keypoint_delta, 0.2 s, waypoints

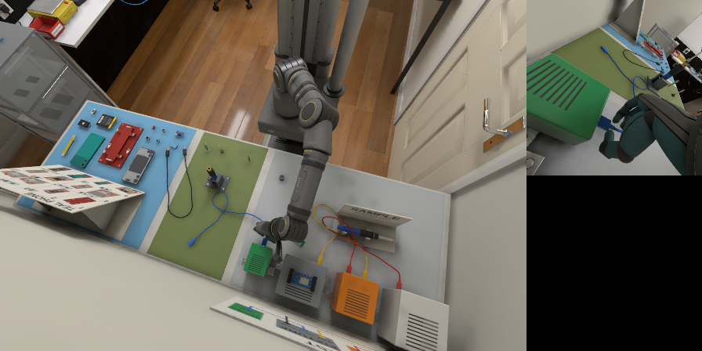R -46 863 127, 8 98 -19, -84 17 52, 9, tips 15 24 90, 15 54 91, 6 37 62. Base. Camera 900, -6 92 38, 100 7 0

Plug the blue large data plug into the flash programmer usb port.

R500500501496500502504499497t500501500i500500500m500500500 B500500500
